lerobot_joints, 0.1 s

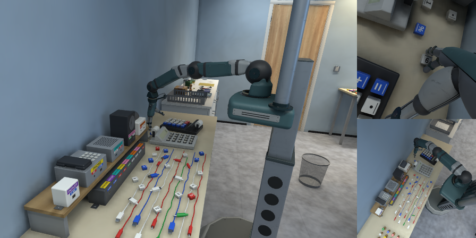R joints 12 88 31 61 -88, 690 -164 857, -14 -59 -80, 18 78 -60, 96, tips 26 -10 124, 26 139 102, 4 113 124. Torso joints 776. Base. Camera -61 1110 1373, 40 -86 -32, -90 -43 5
{"j1.pos": 11.7, "j2.pos": 88.1, "j3.pos": 31.4, "j4.pos": 60.8, "j5.pos": -88.4, "grip.pos": 100, "thumb_x.pos": 25.8, "thumb_y.pos": -10.1, "thumb_z.pos": 123.6, "index_x.pos": 26.3, "index_y.pos": 139.4, "index_z.pos": 101.8, "middle_x.pos": 3.5, "middle_y.pos": 112.7, "middle_z.pos": 124.0, "t1.pos": 776.0, "forward.pos": 0.0, "left.pos": 0.0, "turn_left.pos": 0.0}

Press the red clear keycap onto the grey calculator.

{"j1.pos": 11.7, "j2.pos": 87.8, "j3.pos": 31.9, "j4.pos": 60.6, "j5.pos": -88.1, "grip.pos": 100, "thumb_x.pos": 24.9, "thumb_y.pos": -10.4, "thumb_z.pos": 123.8, "index_x.pos": 26.2, "index_y.pos": 139.3, "index_z.pos": 101.9, "middle_x.pos": 3.5, "middle_y.pos": 113.0, "middle_z.pos": 123.8, "t1.pos": 776.0, "forward.pos": 0.0, "left.pos": 0.0, "turn_left.pos": 0.0}
